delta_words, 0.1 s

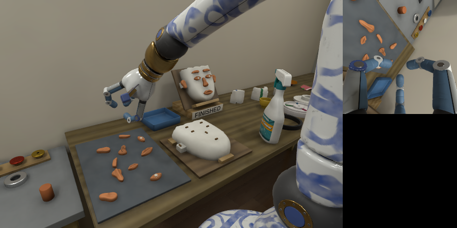R -144 232 526, -58 77 26, -53 -60 60, 34, tips 0 -27 134, 21 12 132, -21 12 132. Base. Camera 431, 1 42 91, 100 -1 0

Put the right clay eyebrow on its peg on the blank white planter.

R left 13 down 24 tipaway 2 ccw 15 tipright 12 open 1t500502499i501500501m499500501 B500500500
